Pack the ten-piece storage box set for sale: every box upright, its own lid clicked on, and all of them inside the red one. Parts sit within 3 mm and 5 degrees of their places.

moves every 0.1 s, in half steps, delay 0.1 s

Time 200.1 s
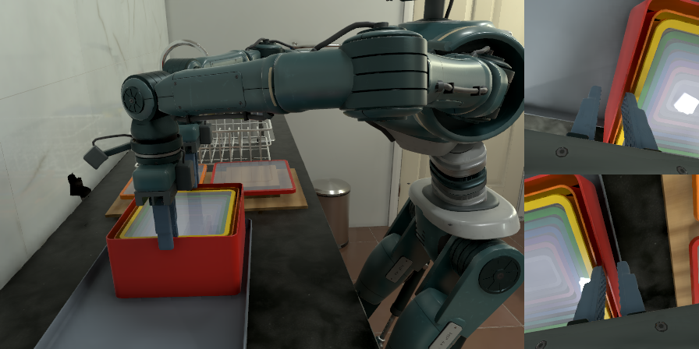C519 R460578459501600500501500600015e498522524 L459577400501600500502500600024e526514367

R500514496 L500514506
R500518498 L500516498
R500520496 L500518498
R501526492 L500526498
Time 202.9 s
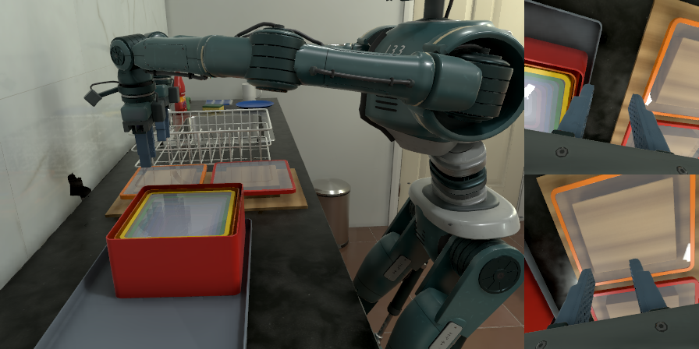C519 R434566512501600492497508600040e499518554 L436566468500599510497490599040e501514425

hold
hold
hold
B500496500
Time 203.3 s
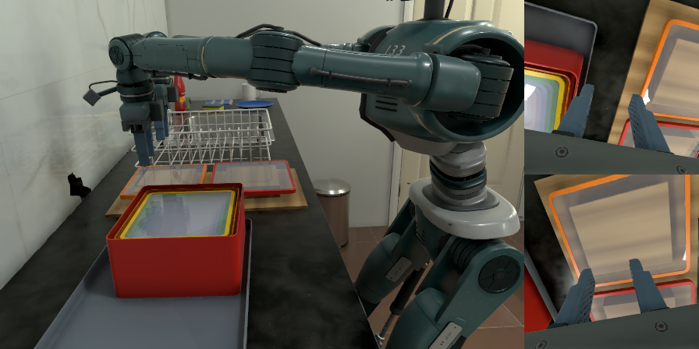C519 R434566513501600492497508600040e499518554 L435566469500599511497489599040e501515427

B500488500
B500481500
B500475499
B500471499
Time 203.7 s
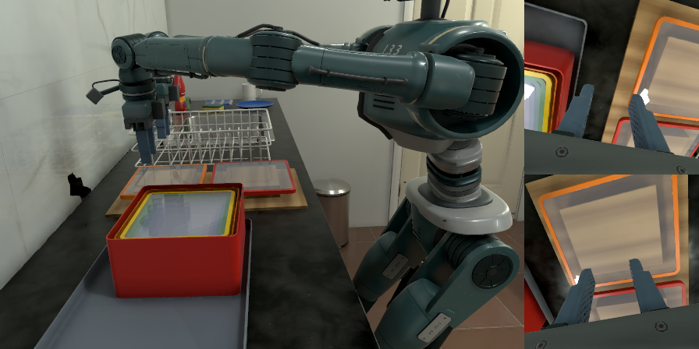C519 R434566519501600493497507600040e499518558 L435566475500599511497489599040e501514431

B500469500
B500469500
B500473500
B500477500
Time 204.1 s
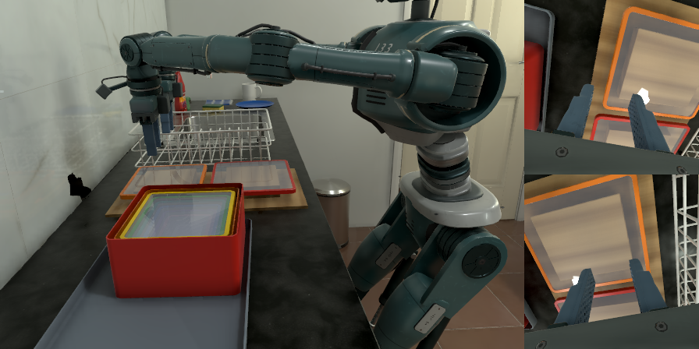C519 R433566533501600492497508600040e498518572 L435566489500599511497489599040e500514445

B500484500
B500491499
hold
hold
